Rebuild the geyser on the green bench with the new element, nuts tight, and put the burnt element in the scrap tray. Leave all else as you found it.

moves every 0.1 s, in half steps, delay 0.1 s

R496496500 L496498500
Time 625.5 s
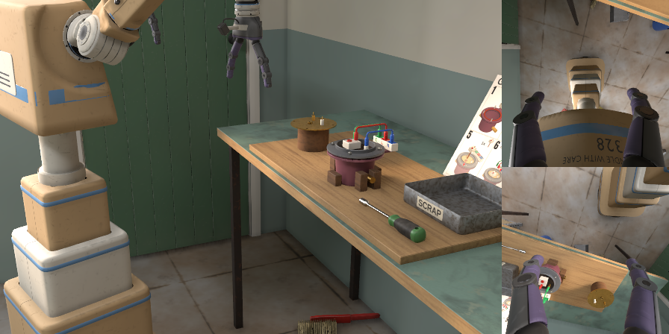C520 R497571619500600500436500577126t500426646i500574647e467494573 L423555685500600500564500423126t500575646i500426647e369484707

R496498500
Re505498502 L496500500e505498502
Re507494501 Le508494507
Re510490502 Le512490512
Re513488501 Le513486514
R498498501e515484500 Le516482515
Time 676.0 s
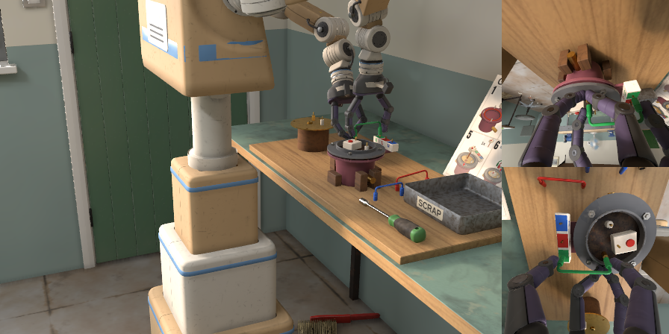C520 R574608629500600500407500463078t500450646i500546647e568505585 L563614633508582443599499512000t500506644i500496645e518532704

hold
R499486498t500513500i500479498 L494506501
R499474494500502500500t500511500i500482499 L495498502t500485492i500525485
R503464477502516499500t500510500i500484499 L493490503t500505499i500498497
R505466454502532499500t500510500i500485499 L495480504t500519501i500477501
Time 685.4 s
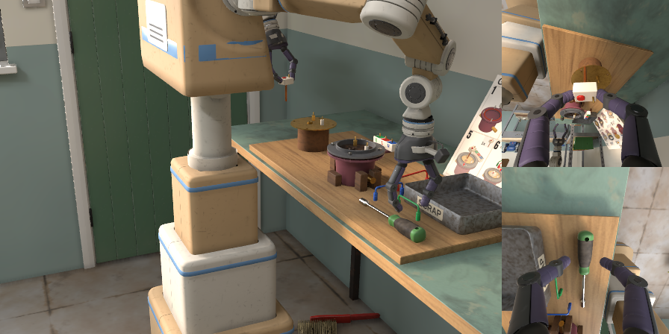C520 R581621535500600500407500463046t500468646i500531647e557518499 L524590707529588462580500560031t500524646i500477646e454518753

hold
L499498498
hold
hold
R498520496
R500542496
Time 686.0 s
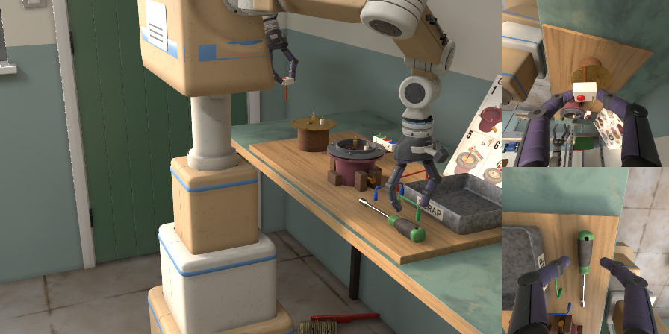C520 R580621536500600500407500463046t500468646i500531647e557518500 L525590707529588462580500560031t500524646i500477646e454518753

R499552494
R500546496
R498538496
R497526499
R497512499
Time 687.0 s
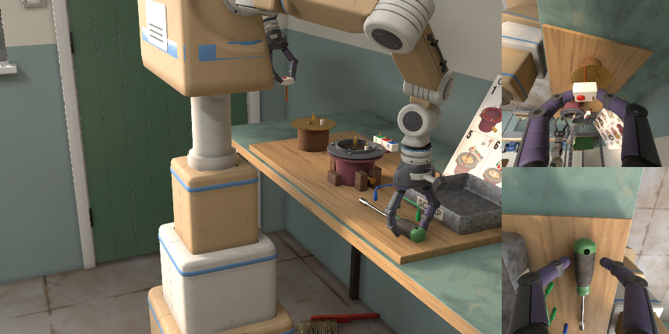C520 R581634535500600500407500463044t500469646i500530647e559524503 L525590707529588462580500560031t500524646i500477646e454518753

Rt500505500i500495500
Ri500495500
R497498499t500505500i500495500
Rt500499500i500495500
Rt500502500i500496499
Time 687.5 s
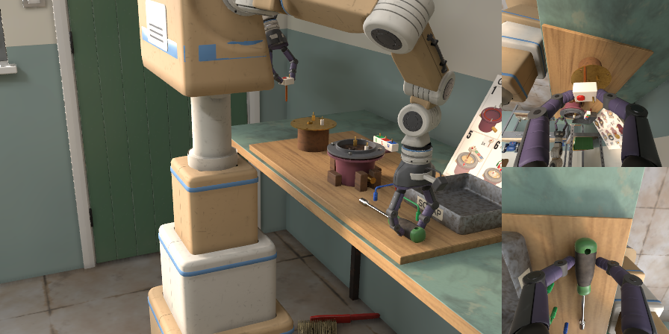C520 R581634535500600501407500463030t500476646i500523647e559524503 L525590707529588462580500560031t500524646i500477646e454518753

Rt500505498i500492497
Ri500494497
Rt500507498i500493498
hold
hold
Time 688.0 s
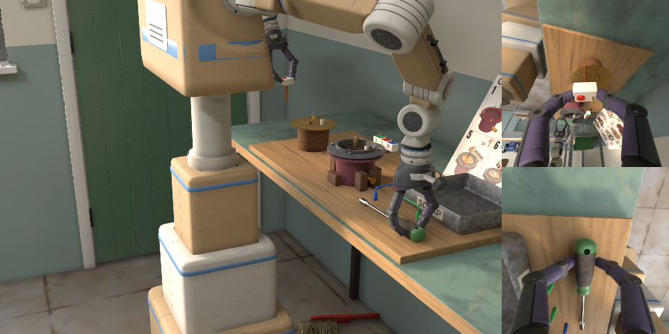C520 R581634535500600500407500463028t500476646i500521646e559524503 L525590707529588462580500560031t500524646i500477646e454518753

R496472502503500501500
R495448504505500502500
R496432506507500501500
R495426509508500503500
R493424514508500503500
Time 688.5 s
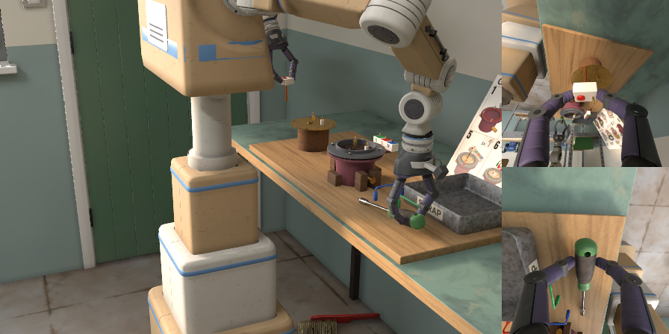C520 R580626535500600504407501463028t500477646i500522647e556521499 L525590707529588462580500560031t500524646i500477646e454518753

R491426519507500506500
R487428525507500506500
R485428531509500505500
R482432539508500503500
R480434544506500504500
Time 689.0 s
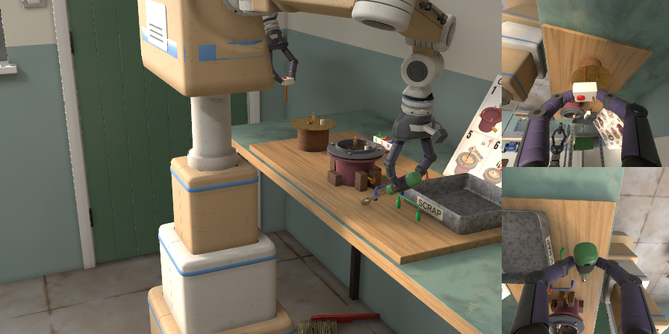C520 R578608541497599511407501463028t500477646i500522647e552515495 L525590707529588462580500560031t500524646i500477646e454518753

R478438549506500504500
R477442552507500506500
R477446550509500505500
R480452544
R485472531505498502500
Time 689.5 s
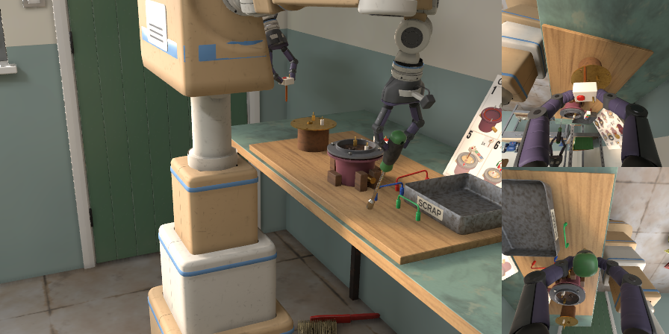C520 R573593553494598517407501463028t500477646i500522647e553511496 L525590707529588462580500560031t500524646i500477646e454518753

R493496514
R495510504
R498512501
R497510499
hold
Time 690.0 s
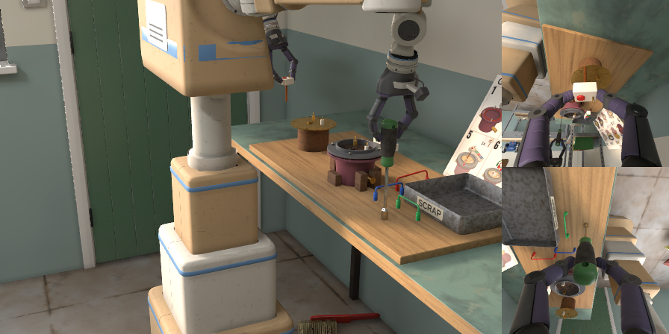C520 R571591558493598519407501463027t500478645i500522646e555511498 L525590707529588462580500560031t500524646i500477646e454518753

hold
hold
R498502496493502499500
R498504496487502495500
R498506496483500492500
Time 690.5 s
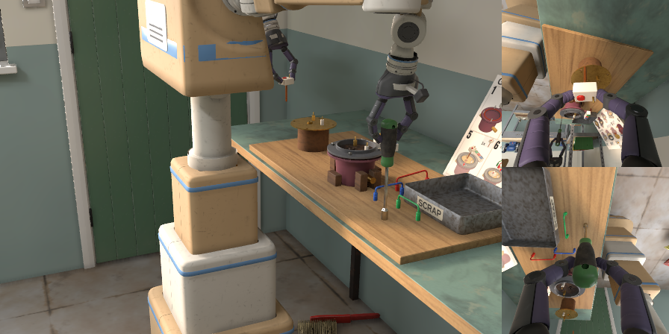C520 R571591558493598517407500463027t500478645i500522646e556511498 L524590707529588462580500560031t500524646i500477646e454518753

R497508497481500493500e531484539
R497508497481500493500e532480541
R498506496483500492500e528482538
R498504496489500496500
R498500496495500498500
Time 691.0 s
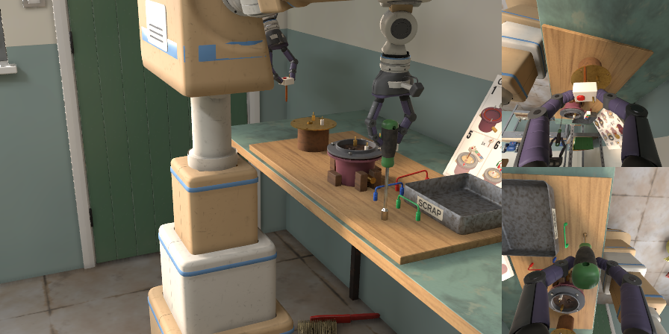C520 R571593557499600503407500463027t500478645i500521646e562507506 L525590707529588462580500560031t500524646i500477646e454518753

hold
hold
R499514498e504500505
R499526498e506502508
R499538498e508510507
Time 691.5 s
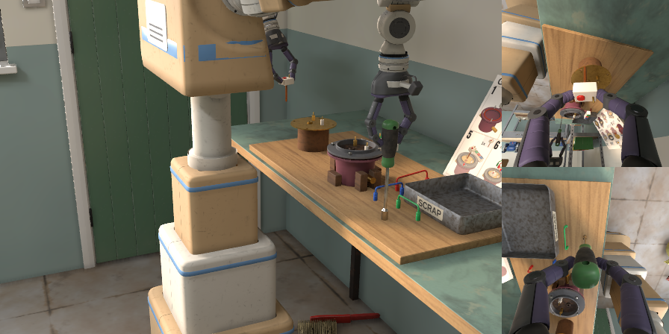C520 R571593557500600500407500463027t500478645i500522646e563506508 L524590707529588462580500560031t500524646i500477646e454518753

R498542496e508514507
R498542496
R499534498
R497526499t500503500i500495499
R497520497
